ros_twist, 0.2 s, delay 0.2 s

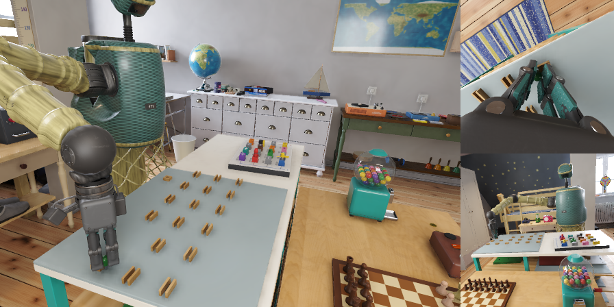R 836 -564 43, 1 -1 -100, -93 36 -1, 13. Base. Camera 1306 -755 441, -59 73 -34, 77 64 5

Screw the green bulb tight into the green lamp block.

twist: {linear: {x: -0.006, y: 0.042, z: 0.173}, angular: {x: 0.01, y: 0.00, z: 0.09}}
gripper: {position: 0.009}
cmd_vel: {linear: {x: 0.000, y: 0.000}, angular: {z: 0.00}}
